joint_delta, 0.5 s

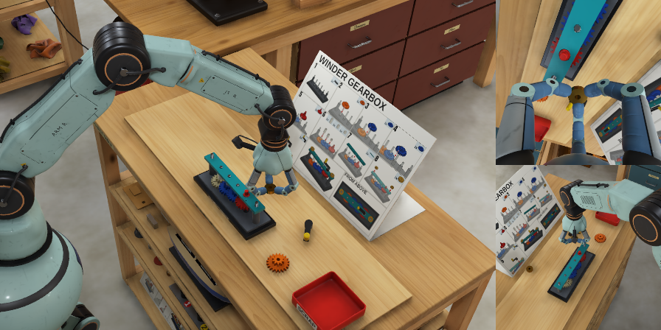R joints 29 33 84 5 56 -24, 481 -269 110, -1 1 -100, 99 -13 -1, 22, tips 0 -20 132, 16 9 132, -16 9 132. Torso joints 279. Base. Camera -289 -1022 1222, 49 53 -69, 75 -66 2

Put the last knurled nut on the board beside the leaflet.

R450696205490594561485t500505497i491496494m510495494 B500500500
